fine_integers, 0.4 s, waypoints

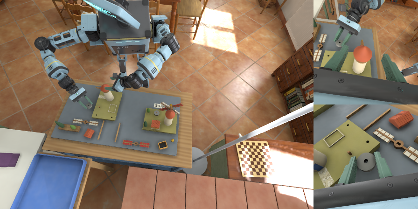R 552 -322 856, 60 56 -58, 68 -74 -1, 39. L 505 -129 1038, -34 -80 -50, -92 40 0, 74. Base. Camera 1094 73 1862, -44 9 -89, 12 99 4
55196,-32152,85580,-23530,-9120,-12123,3853,50463,-12854,103838,11894,-18141,6939,7403,0,0,0

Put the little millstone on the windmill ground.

54585,-30052,85844,-23456,-9201,-12097,35,50435,-12875,103840,11975,-18280,6860,7403,2,16,0
